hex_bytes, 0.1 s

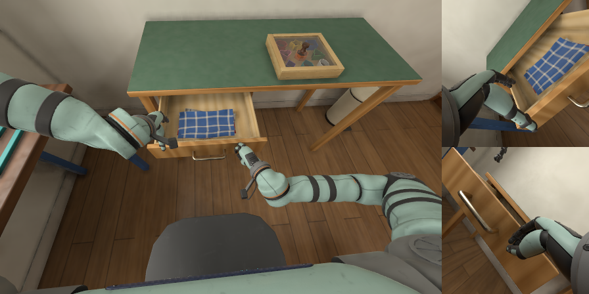R 76 522 235, -20 87 46, -35 -50 79, 3, tips 13 33 103, 17 48 104, 4 49 105. L -168 409 251, 0 100 5, 9 5 -99, 81, tips 13 11 103, 18 -88 105, 4 -89 105. Base. Head -5 50. Camera 1256, 2 89 45, 100 -2 0

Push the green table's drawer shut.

7FF7FA84C7E48067EFEBF7FE7C780E80082080B800815802800800800800800800000800800800800800800800800800800800800800800
